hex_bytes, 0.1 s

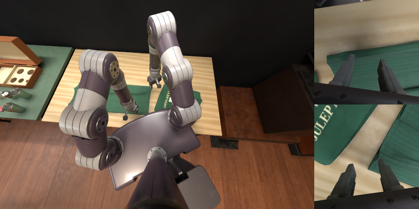R -24 739 441, -5 100 -1, -85 -5 -52, 48. L -181 755 234, -5 100 2, -92 -6 39, 49. Base. Camera 836, 0 94 35, 100 0 0

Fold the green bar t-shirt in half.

7CB82B8337FA7F68C77E17C17AA81D7F47FF79C7B6800800800
